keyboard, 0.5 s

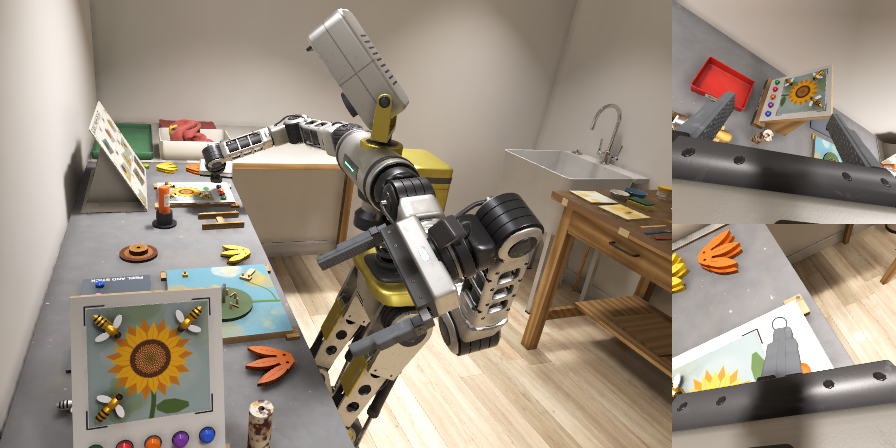R -358 607 1711, -7 64 76, 100 0 9, 0. L 45 309 494, -85 51 -12, -36 -41 84, 110. Base. Camera 660, 5 39 92, 99 -12 0

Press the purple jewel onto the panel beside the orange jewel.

R> d1 f15
